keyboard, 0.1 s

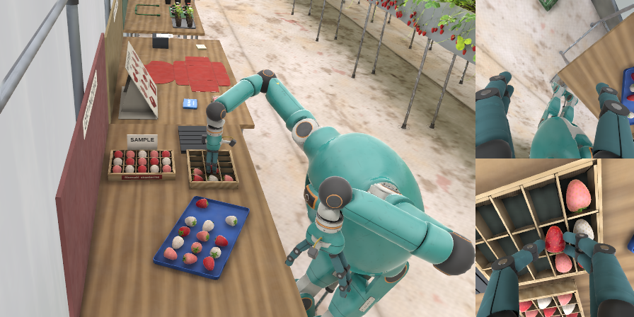R -15 976 1628, 0 100 0, -8 0 -100, 27, tips 0 -23 146, 12 20 147, -12 21 147. L 257 802 876, 0 100 0, -82 0 57, 126, tips 0 75 145, 12 -74 147, -12 -74 147. Camera 1027, 4 50 87, 100 -8 0

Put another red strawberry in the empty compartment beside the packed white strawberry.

R> z2
